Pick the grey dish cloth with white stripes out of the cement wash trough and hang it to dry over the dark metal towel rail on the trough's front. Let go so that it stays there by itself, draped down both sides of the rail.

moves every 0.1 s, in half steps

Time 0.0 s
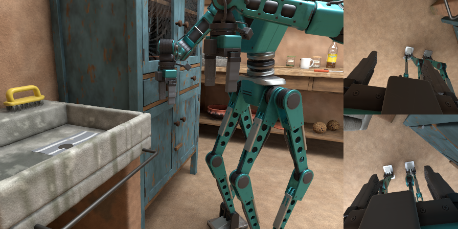C515 R498563517500600500463500593094e515513588 L535533423500600500463500593094e606492411

hold
R506502499
R521512493499500504500e519516497
R544522486499500510500e537532493
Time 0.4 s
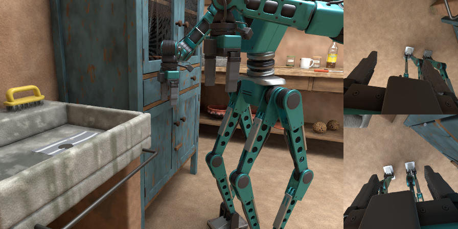C515 R501565516498600500463500593094e517515588 L535533423500600500463500593094e606492411

R557522484498500514500e548536493
R547514485496502512500e541530496
R526506492e523516497
hold
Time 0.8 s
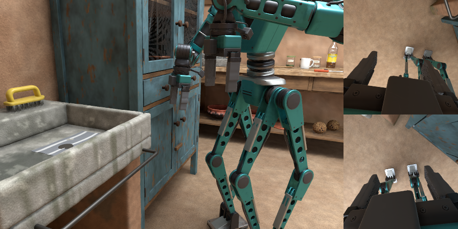C515 R509568513491600498464499593094e525521587 L535534423500600500463500593094e606492411

hold
L496500501
L476500515500506502500
L451500527499514504500
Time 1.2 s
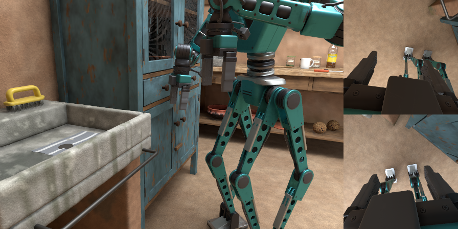C515 R509568513491600498463499593094e525521587 L531534426499600500466500594094e604493411

L430500538499520506500
L416500546501524508497
L409500551501524508500
L410500549501524508496
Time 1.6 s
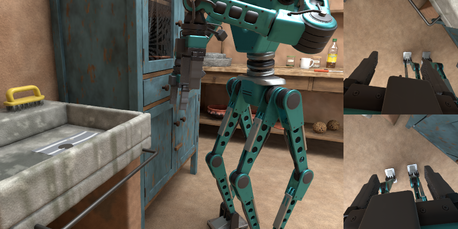C515 R509568513491600498463499593094e525521587 L513534436494600501483498598090e587497417

L410500549499524510500
L412498550499524510500
L412498550501524508500
L412500550501524508500
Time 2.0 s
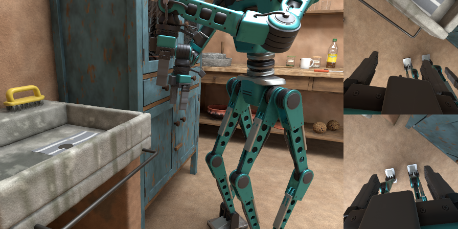C515 R509568513491600498463499593094e525521587 L493533447488599503501498600090e570497426

L410500549501524510500
L410500549501526510497
L412500550501526510500
L412498550501524510500
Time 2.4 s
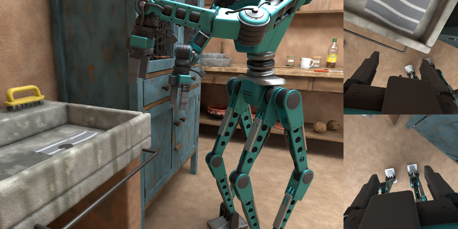C515 R509568513491600498463499593094e525521587 L473533458483598506521498598087e555493437

L409498551499524508500
L412500550499522508500
L425500543501520508500
L441500532501516508500
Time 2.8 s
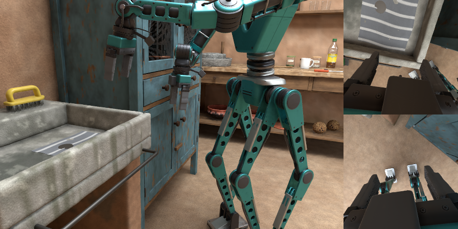C515 R509568513491600498463499593094e525521587 L456533468479597509537500593087e541484453

L467500517501508506497
L489500504500502502497
L498500498500500500500
hold
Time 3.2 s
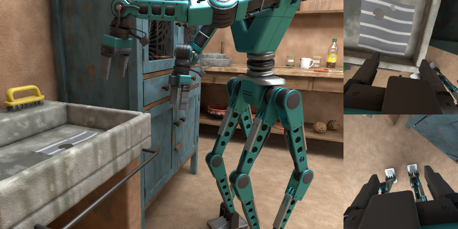C515 R509568513492600498463499593094e525521587 L453533470478597509539500592084e538480458

hold
hold
L500502500
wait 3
R500506500 L500506500
R500516500e502516500 L500516500e501514496
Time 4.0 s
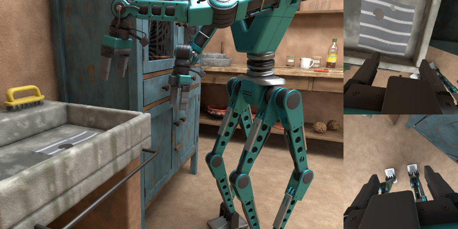C515 R509568513491600498463499593094e525521587 L453534470478597509539500592084e538481458

R500528500e500532500 L500528500e501528496
R500536500e500540500 L500536498e501540496
R500544500e500542500 L500542500e500542500
R500554500e502544500 L500552500e500546502
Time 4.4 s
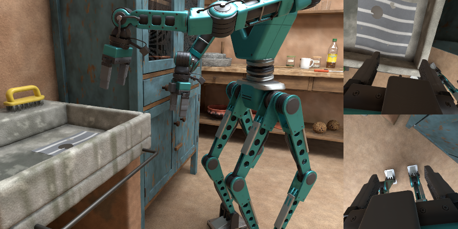C515 R509576513492600498463499593094e525529587 L453542469478597509539500592084e539488458

R500552500e502544500 L500552502e499546504
R500544500e500542500 L500546500e500544500
R500542500e500542500 L500542500e500542500
R500540500e500542500 L500540498e500542500
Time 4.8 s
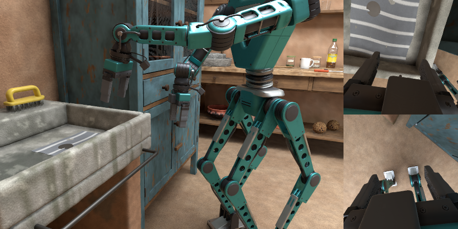C515 R509587513492600498463499593094e525539587 L453553469478597509539500592084e539498458

R500540500e500540500 L500540500e500542500
R500540500e500540500 L500540500e500540500
R500542500e500540500 L500542500e500540500
R500538500e500540500 L500538500e500540498
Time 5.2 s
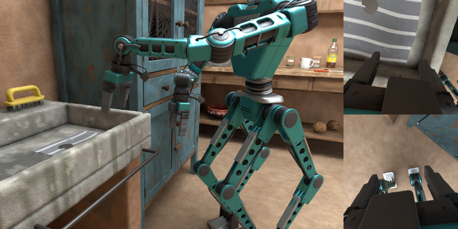C515 R509596513492600498463499593094e525548587 L453562469478597509539500592084e539507458

R500538500e500540500 L500538500e500540498
R500540500e500540500 L500540500e500540500
R500540500e500540500 L500540500e500540500
R500540500e500540500 L500540500e500540500
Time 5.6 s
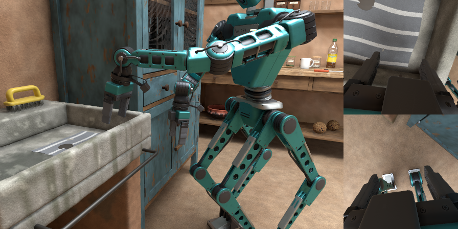C515 R509605513492600498463499593094e525557587 L453571469478597509539500592084e539516458

R500540500e500540500 L500540500e500540500
R500540500e500540500 L500540500e500540500
R500536500e500540500 L500536500e500540500
R500530500e498540500 L500530500e500538498
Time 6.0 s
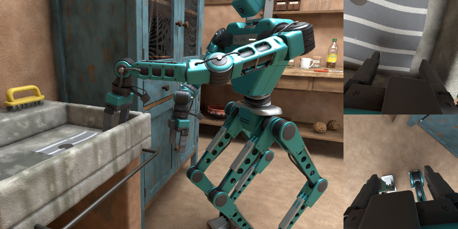C515 R509614513491600498463499593094e525565587 L453579469478597509539500592084e539525458

R500520500e498530500 L500520500e501528496
hold
hold
hold
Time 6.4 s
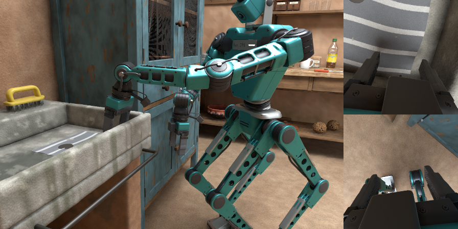C515 R509616513491600498463499593094e525569587 L453581469478597509539500592084e539529457

hold
hold
L498512488
L496522475502500502500
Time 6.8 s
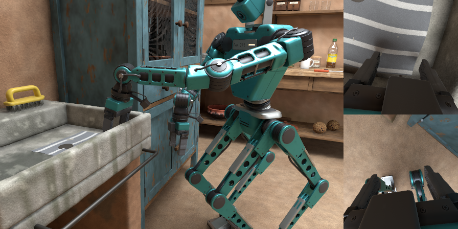C515 R509616513491600498463499593094e525569587 L453583467478597509539500592084e538528458

L494530473
L496532475502500502500
L498528488
L501522496
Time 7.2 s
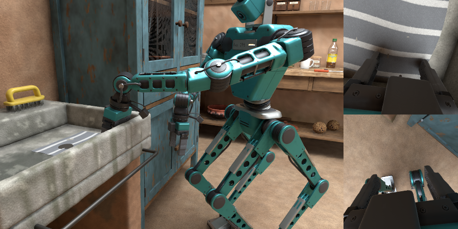C515 R509616513491600498463499593094e525569587 L452589463476596511539500592084e538529459

L500512500
hold
hold
L502510500500500500490
L502506500500500502490
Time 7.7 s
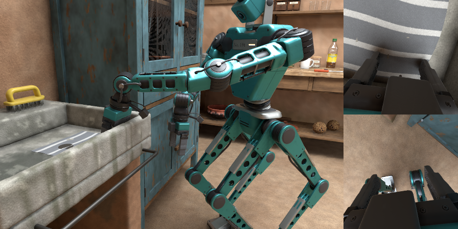C515 R509616513491600498463499593094e525569587 L452589464476596510539500592081e538529459

L502506500500500500490
L502506498500500500490
L502506498500500500490
L502506498500500500490
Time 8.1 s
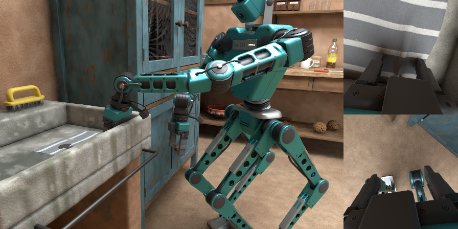C515 R509616513491600498463499593094e525569587 L452589464475596511539500592064e539530458

L502506500500500500490
L502506500500500498490
L502506498500500498490
L502506500500500500490
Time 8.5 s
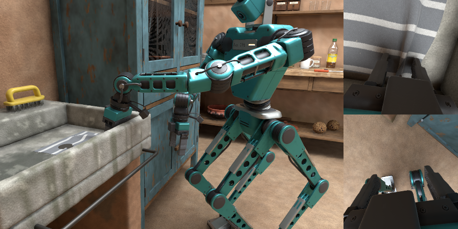C515 R509616513491600498463499593094e525569587 L452589464475596511540500592046e539530458

L502506500500500500490
L502506500500500498490
L502506500500500498490
L502506500500500500490
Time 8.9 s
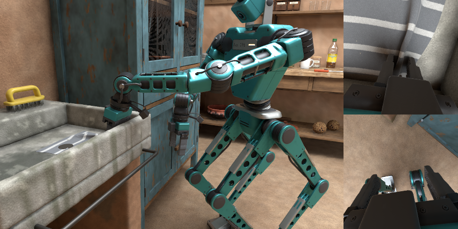C515 R509616513491600498463499593094e525569587 L452589464475596511540500592026e539530458

L502506500500498500490
L502502500498498498490
L502484500498500498492
L500460500500500500493
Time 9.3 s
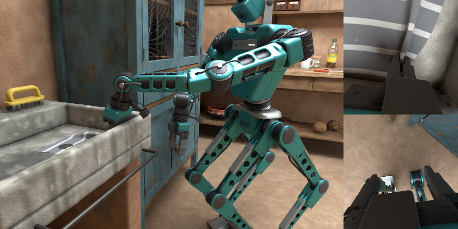C515 R509616513492600498463499593094e525569587 L452588464476596510539500592008e539530457

L500436498
L503422496
L505412491
L510406485
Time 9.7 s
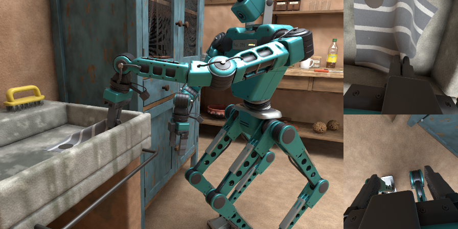C515 R509616513492600498463499593094e525569587 L453571463475596510539500592008e539526452

L516404476500500498500
L518402472499502496500
L518400472
L519398470
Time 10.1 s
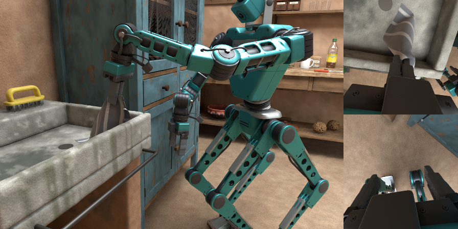C515 R509616513492600498463499593094e525569587 L456549457477597510539500592008e540517447

L519400470500500498500
L519402470498500498500e500436488
L523402467498500498500
L530408460
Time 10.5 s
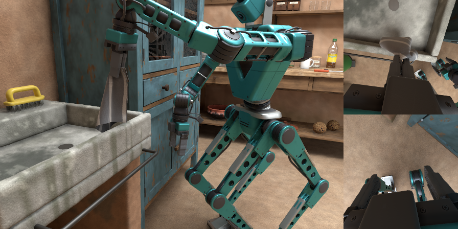C515 R509616513492600498463499593094e525570587 L461527450478597509539500592008e540504444

L544422452500500498500
L558442438499500496500
L569464431e544492434
L573486430e561498418
